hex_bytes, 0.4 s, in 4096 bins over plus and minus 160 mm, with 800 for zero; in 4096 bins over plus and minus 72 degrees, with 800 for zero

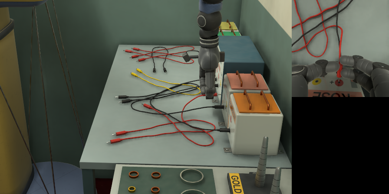R 211 605 1291, 5 100 0, 5 0 100, 1, tips 0 -13 158, 15 7 160, -15 12 160. Base. Camera 682, 0 43 90, 100 0 0

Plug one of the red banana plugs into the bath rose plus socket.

78C81083F80581C7DDFFF800800800800800800800800800801801801
